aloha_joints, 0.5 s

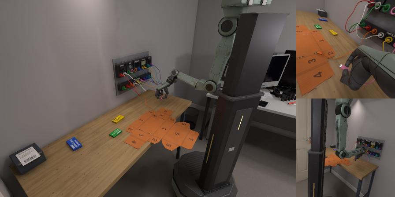R joints -27 -1 100 35 -81 -38, 376 314 74, -26 8 -96, 32 95 0, 2, tips 23 42 128, 24 72 130, 8 54 76, -14 52 67. Torso joints 784. Base. Camera -739 787 689, 85 -26 -45, -30 -96 0
[-0.476, -0.011, 1.746, 0.618, -1.421, -0.669, 0.01, 0.023, 0.042, 0.128, 0.024, 0.072, 0.130, 0.008, 0.054, 0.076, -0.014, 0.052, 0.067, 0.784, 0.000, 0.000, 0.000]

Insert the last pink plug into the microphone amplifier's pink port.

[-0.650, -0.088, 2.007, 0.264, -1.267, 0.076, 0.00, 0.027, 0.071, 0.109, 0.030, 0.043, 0.110, 0.008, 0.054, 0.075, -0.014, 0.052, 0.067, 0.784, 0.000, 0.000, 0.000]
